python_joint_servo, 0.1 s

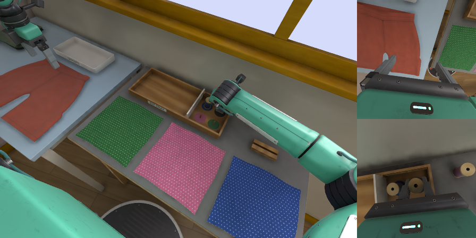R joints 91 23 -99 92 -122 70 -104, 714 -52 52, 54 1 -84, 1 -100 -1, 32. L joints -14 86 40 109 96 -116 19, 406 562 218, 0 0 -100, 0 -100 0, 110. Torso joints 521. Base. Camera 203 -83 609, 51 24 -83, 50 -86 6
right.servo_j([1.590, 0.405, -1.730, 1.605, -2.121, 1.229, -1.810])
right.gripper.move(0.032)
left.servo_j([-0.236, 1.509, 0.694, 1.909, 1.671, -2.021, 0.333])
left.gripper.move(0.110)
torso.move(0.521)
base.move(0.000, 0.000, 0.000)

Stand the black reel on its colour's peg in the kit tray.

right.servo_j([1.568, 0.403, -1.743, 1.600, -2.146, 1.211, -1.798])
right.gripper.move(0.000)
